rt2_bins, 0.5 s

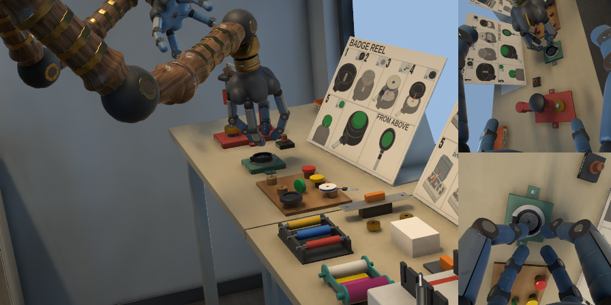R 703 132 87, 16 13 -98, 83 -55 6, 33, tips 0 -26 179, 25 0 179, 0 26 179, -26 0 179. L 634 401 297, 30 -78 -56, -93 -38 3, 195, tips 0 110 179, 110 0 179, 0 -110 179, -110 0 179. Camera 138 -1574 621, 26 92 -30, 95 -30 -11

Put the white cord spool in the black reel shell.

0 135 94 137 140 70 170 213 128 128 128 128 128 128 128 128 128 128 128 128 128 128 128 128 128 128 0 128 128 128 128 128 128 128 128 128 128 128 128
